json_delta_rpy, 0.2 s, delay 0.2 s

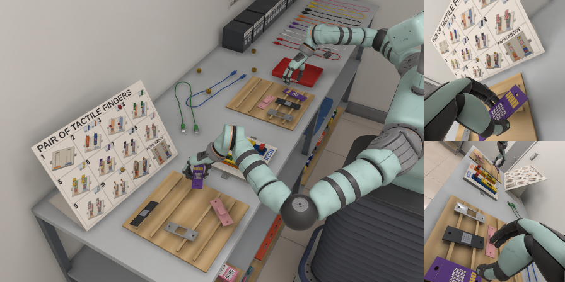R 501 -231 952, 0 1 -100, 50 87 1, 42, tips 12 12 104, 17 67 105, 4 67 105. L 580 400 926, 2 2 -100, -88 -48 -2, 29, tips 12 -19 104, 18 -60 105, 4 -61 105. Base. Camera 137 1113 1847, 36 -64 -68, -87 -49 1

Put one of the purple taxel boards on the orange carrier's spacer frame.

{"left": {"position": {"x": -6.4, "y": -0.4, "z": 2.1}, "rotation": {"roll": 0.1, "pitch": -0.1, "yaw": -7.8}, "grip": 0.18}}
